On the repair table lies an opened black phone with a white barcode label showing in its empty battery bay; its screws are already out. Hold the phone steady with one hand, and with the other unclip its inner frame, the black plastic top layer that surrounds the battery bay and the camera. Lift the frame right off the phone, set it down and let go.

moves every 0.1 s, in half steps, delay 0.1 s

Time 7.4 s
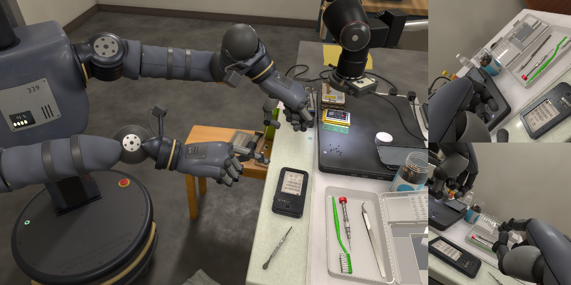C541 R510626369557582507582444484000t533578594i529610622m505540564r490538559l478537554e385602348 L538620398509600496408510539016t517475606i517432607m506456574r490460566l479461560e505624473

R499536498e500536500 L498534501e500538500
R500536500e500538500 L498538501e500538500
R500536500e500538500 L500538500e500538500
R498538501e499538498 L500538500e500538500
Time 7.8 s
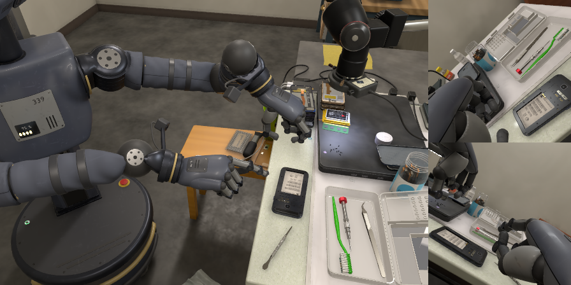C541 R510636369557582507581444484000t533578594i529610622m505540564r490538559l478537554e385610348 L538630398509600496408510539016t517475606i517432607m506456574r490460566l479461560e505633473

R498536501e499534498 L500534500e501534498
R500536500e500536500 L500536500e500538500
R500536500e500538500 L500536500e500538500
R500534500e500536500 L498534501e501536498
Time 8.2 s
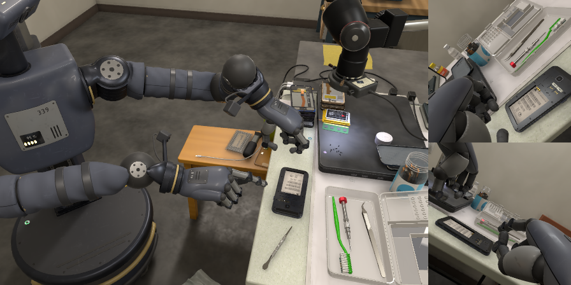C541 R510644369557582507581444484000t533578594i529610622m505540564r490538559l478537554e385618348 L539638398509600496408510539016t517475606i517432607m506456574r490460566l479461560e505641473

R500528500e498532501 L498526501e502536493
R500518500 L500518500e502524491
R500508500 L500508500e500512500
hold
